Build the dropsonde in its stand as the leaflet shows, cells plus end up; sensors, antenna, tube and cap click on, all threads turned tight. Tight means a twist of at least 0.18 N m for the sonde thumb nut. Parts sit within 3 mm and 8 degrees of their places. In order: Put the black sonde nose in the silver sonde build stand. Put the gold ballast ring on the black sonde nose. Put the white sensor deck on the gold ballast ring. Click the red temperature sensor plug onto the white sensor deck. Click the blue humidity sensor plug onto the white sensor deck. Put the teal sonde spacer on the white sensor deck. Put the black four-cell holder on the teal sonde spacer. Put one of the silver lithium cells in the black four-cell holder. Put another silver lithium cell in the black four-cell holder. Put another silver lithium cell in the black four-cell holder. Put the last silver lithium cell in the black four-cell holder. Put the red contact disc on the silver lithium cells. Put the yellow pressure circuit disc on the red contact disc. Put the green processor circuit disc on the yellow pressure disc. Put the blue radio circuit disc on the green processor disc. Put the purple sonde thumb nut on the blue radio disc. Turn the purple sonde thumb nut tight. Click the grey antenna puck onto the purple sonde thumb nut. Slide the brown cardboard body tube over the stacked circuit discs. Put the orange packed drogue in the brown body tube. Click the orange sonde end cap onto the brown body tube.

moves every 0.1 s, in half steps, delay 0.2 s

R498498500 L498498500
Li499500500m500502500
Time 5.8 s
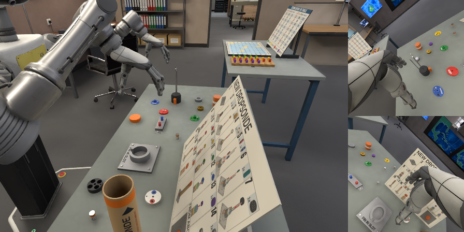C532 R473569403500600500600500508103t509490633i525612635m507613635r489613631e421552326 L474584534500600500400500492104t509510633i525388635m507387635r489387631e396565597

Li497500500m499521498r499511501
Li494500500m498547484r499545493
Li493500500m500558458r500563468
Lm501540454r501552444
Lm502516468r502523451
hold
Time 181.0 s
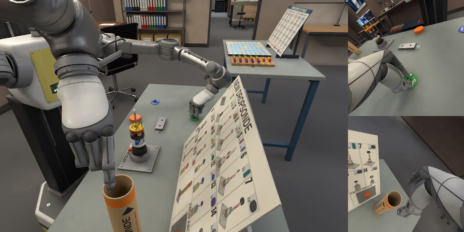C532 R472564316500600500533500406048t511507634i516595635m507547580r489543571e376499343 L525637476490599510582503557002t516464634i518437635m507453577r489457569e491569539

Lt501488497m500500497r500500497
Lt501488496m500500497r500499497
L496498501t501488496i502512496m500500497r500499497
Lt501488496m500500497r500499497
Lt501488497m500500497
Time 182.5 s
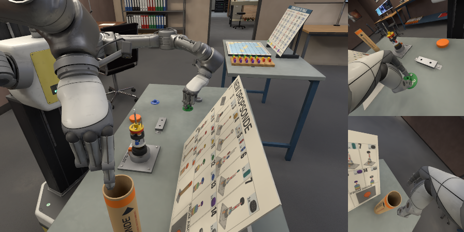C532 R472564316500600500533500406048t511507634i516595635m507547580r489543571e376499343 L514614462488599506560502580002t516463634i518437636m507452568r489454560e490558548

L431428419498444500500e495446503
L429432417498444500500e496446491
L426434416498444500500e497440478
L424440414498442500500
L422444413498440498500
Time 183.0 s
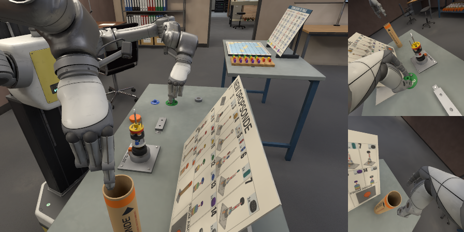C532 R472564316500600500533500406048t511507634i516595635m507547580r489543571e376499343 L496594440486599500514502599002t516463634i518437636m507452568r489454560e488542550

L421448411498440498500
L421454411496442499500
L426458414496444499500
L437466428498452500500
L451476445498462500500
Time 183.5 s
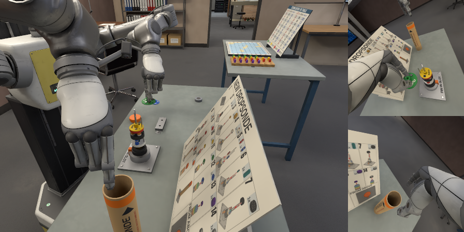C532 R472564316500600500533500406048t511507634i516595635m507547580r489543571e376499343 L476581416489599493460502592002t516463634i518437636m507452568r489454560e489529534

L468494466498474498500
L482516483500486500500
L493522495500494500500
L498512500
hold
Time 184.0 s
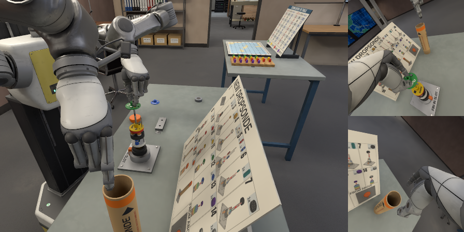C532 R472564316500600500533500406048t511507634i516595635m507547580r489543571e376499343 L466579404491599490438502578002t516463634i518437636m507452568r489454560e488525514

hold
hold
hold
hold
L501498506
hold
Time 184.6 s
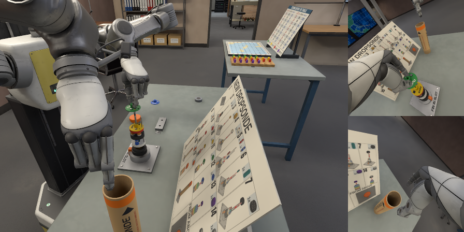C532 R472564316500600500533500406048t511507634i516595635m507547580r489543571e376499343 L466580404491599489437503578002t516463634i518437636m507452568r489454560e489527513

hold
hold
L498500502500494500500
L498500502500484500500
L498498502498478500500e497492484
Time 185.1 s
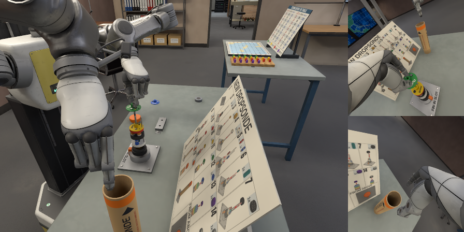C532 R472564316500600500533500406048t511507634i516595635m507547580r489543571e376499343 L466580404491599489437503578002t516463634i518437636m507452568r489454560e489527513

L497498505498476498500
L497500505500476498500
L499500504500476498500
L499502504500480498500
L499504504
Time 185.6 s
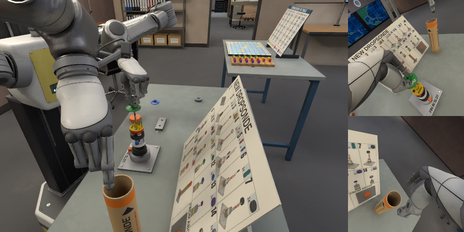C532 R472564316500600500533500406048t511507634i516595635m507547580r489543571e376499343 L466581404494599487422504563002t516463634i518437636m507452568r489454560e488525509

L498504502
L498504502
L498504502
L498504502
L498506502t504489497i501512496r500499500
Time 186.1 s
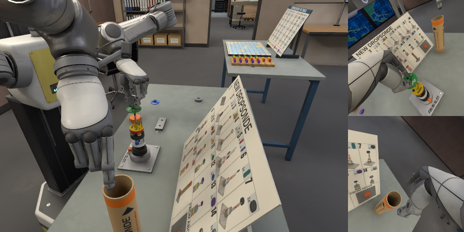C532 R472564316500600500533500406048t511507634i516595635m507547580r489543571e376499343 L466582404496599486418504558002t516463634i518437636m507452568r489454560e487525507

L498508502t504489497
L498510502t504489497
L498510502t504488497
L499510504t504488497
L499510504t504488497
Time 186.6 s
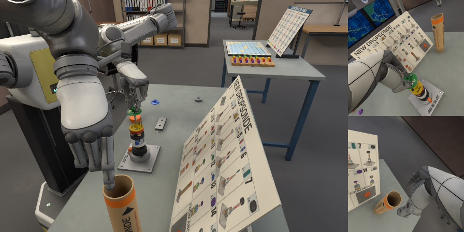C532 R472564316500600500533500406048t511507634i516595635m507547580r489543571e376499343 L466585404496599487418504558003t516463634i518437636m507452568r489454560e488526506

L498510502t504488496
L498510502t504488496
L498508502t504488496
L498508502t504489497
L498506502t504489497
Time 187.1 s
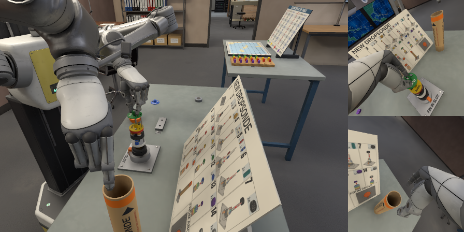C532 R472564316500600500533500406048t511507634i516595635m507547580r489543571e376499343 L466588404496599487418504558002t516463634i518437636m507452568r489454560e488529506

L500506502t504489497
L500504502t504488496
L499504504t504488496
L499506504t504488497
L498508502t504489497
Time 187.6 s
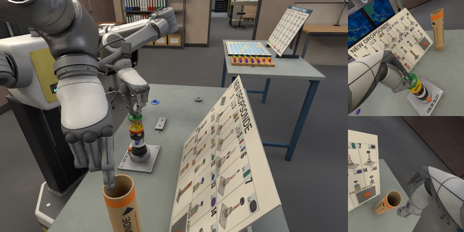C532 R472564316500600500533500406048t511507634i516595635m507547580r489543571e376499343 L466590404496599486418504558002t516463634i518437636m507452568r489454560e489531505

L498510502t504489497
L498510502t504488496e500502498
L498508502t504488496e500502498
L498508502t504489496
L498510502t504489497
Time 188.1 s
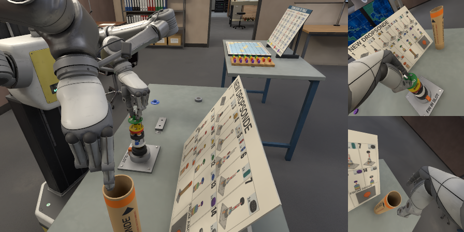C532 R472564316500600500533500406048t511507634i516595635m507547580r489543571e376499343 L466593404496599486418504558002t516463634i518437636m507452568r489454560e489532505

L498510502t504489497
L498508502t504489497
L499506504t504488497
L499504504t502494498i501506498
L498504502t500500499i500501500
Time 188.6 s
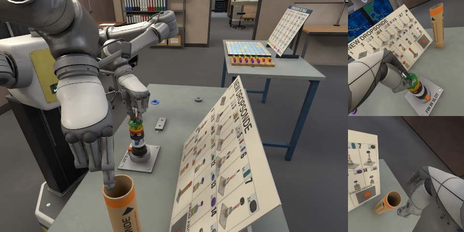C532 R472564316500600500533500406048t511507634i516595635m507547580r489543571e376499343 L466595404496599486418504558002t516463634i518437636m507452568r489454560e489534505

Lt500501500i500499500
hold
Lt500501500i500499500
Li500499500
Lt499505500i499495500m500500501
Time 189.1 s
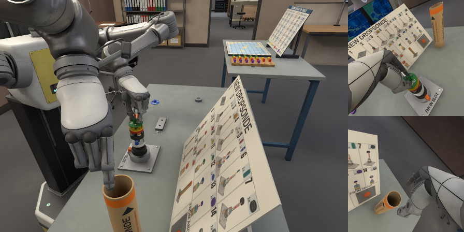C532 R472564316500600500533500406048t511507634i516595635m507547580r489543571e376499343 L466596404496599487418504558005t516465634i518435636m507452568r489454560e490535504

Li499494499m500502504r500502505
Li499496499m500501507r500501506
L500494502t499502500m500500505r500501506
L500482502t500502500m500500503r500501506
L499466504t500501500m500500502
L499450504t500499500m500500502r500501503
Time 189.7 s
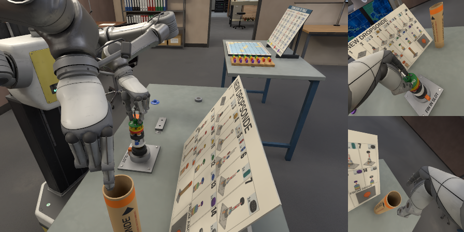C532 R472564316500600500533500406048t511507634i516595635m507547580r489543571e376499343 L466596404496599487418504558012t515470634i517429635m507453574r489455566e490534505

L498438502m500500502
L498430502m500500502e488452509
L498430502t500503500i500497500m500500502e486450509
L498444502m500500502
L500460502m500500502
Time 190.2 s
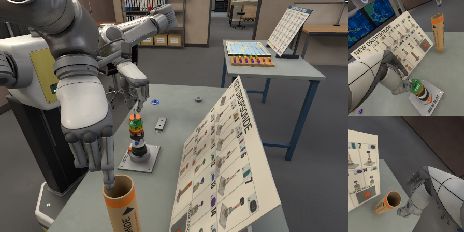C532 R472564316500600500533500406048t511507634i516595635m507547580r489543571e376499343 L466582404496599486418505558012t515469634i517429635m507454577r489456571e487525507

L500480502m500500502
hold
hold
L498498502500500500500
hold
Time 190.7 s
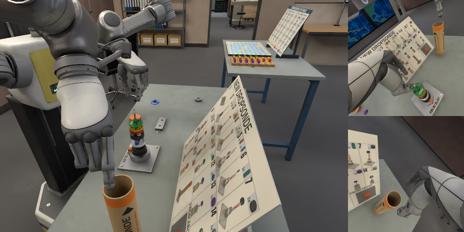C532 R472564316500600500533500406048t511507634i516595635m507547580r489543571e376499343 L466574404496599487418504558016t515472634i517426635m507454580r489457571e486519508

L498496498498504500500
L498492492494508499500e503504505
L501488484487514497500e502504510
L499484478483520496500e503506514
L498478474480526492500e506508517
L496474470477532489500e506510519
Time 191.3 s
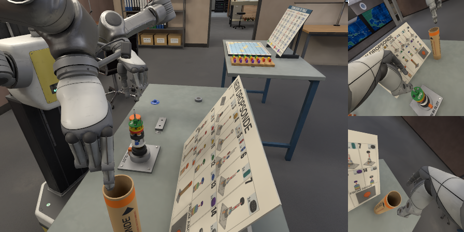C532 R472564316500600500533500406048t511507634i516595635m507547580r489543571e376499343 L466572401496598481423509564016t515472634i517426635m507454580r489457571e486519509

L490470472475538487500e507512523
L484470475472544484500e506510529
L475468481471552480500e507514531
L465472491474558475500e507516533
L458480505475562469500e508518535
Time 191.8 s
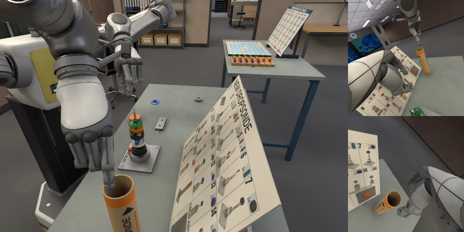C532 R472564316500600500533500406048t511507634i516595635m507547580r489543571e376499343 L464565392498592461452533581016t515472634i517426635m507454580r489457571e487520514

L449490519476568464500e506516538
L443506537481574461500e507518541
L437528557487578458500e505518540
L437548577493578457500
L444568598498580455500
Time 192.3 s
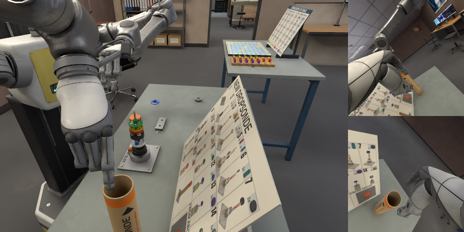C532 R472564316500600500533500406048t511507634i516595635m507547580r489543571e376499343 L451562395497583445521555581016t515472634i517426635m507454580r489457571e488522524

L451584615504584454500e501516541
L463598633511584455500e500516539
L483610647519582457500e498510537
L500612660526580460500e497508533
L516610668531578463500e497508531
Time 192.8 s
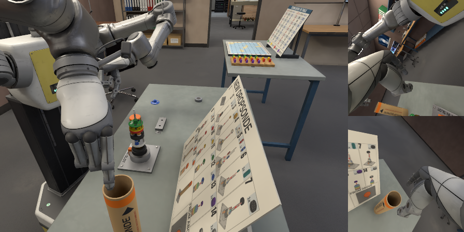C532 R472564316500600500533500406048t511507634i516595635m507547580r489543571e376499343 L438583425494586449588529538016t515472634i517426635m507454580r489457571e488526536

L531600671536572466500e496510528
L543586671540566469500e495508524
L550572665544560474500e496506517
L554554654544554478500e497506513
L557540641543548480500e497504513
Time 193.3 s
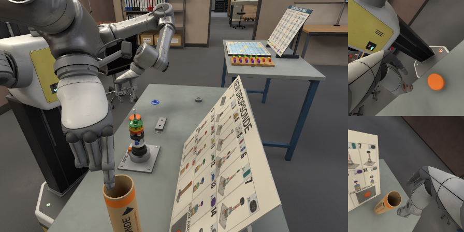C532 R472564316500600500533500406048t511507634i516595635m507547580r489543571e376499343 L446611470499597478597496477016t515472634i517426635m507454580r489457571e486529548

L554526625541540483500e498502509
L548514610538534486500e497502507
L540506592534528488500e499502506
L532502571529520492500e501506504
L524498552523514493500
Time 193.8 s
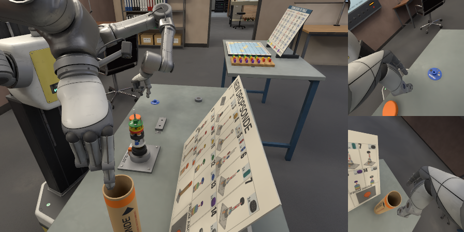C532 R472564316500600500533500406048t511507634i516595635m507547580r489543571e376499343 L461619506511599510580497440016t515472634i517426635m507454580r489457571e484530554

L513498534515510495500
L505498515
hold
hold
hold
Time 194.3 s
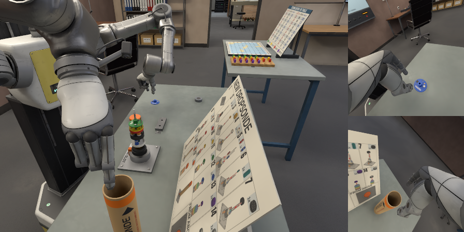C532 R472564316500600500533500406048t511507634i516595635m507547580r489543571e376499343 L466619516516596522574503433016t515472634i517426635m507454580r489457571e483530556

hold
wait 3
L501516506
L507532513
L512544518
L514550519500500500500t500499500
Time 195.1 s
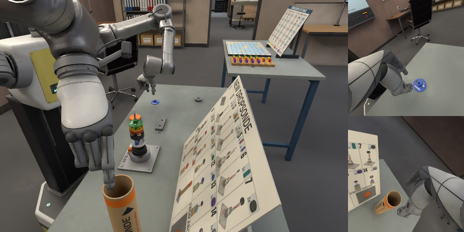C532 R472564316500600500533500406048t511507634i516595635m507547580r489543571e376499343 L466622517517596522574503433016t515472634i517426635m507454580r489457571e484531556

L510546518t500501500
L507538513t500496500i500503500
L504532509t500499500i499499500
L504528507t501496500i500502500
L501516504t501496500i500503500
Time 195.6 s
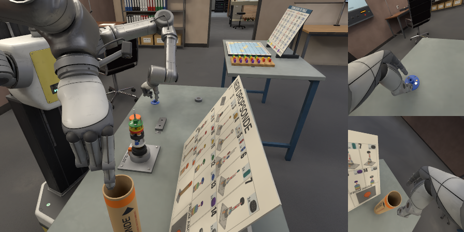C532 R472564316500600500533500406048t511507634i516595635m507547580r489543571e376499343 L469634521516596523574503433014t515471634i517427635m507454580r489457571e485538556

L498504502
Li500504500
Lt500498500i500504500
Lt500498500i500504500
Lt500502500i500504500
Li500505500
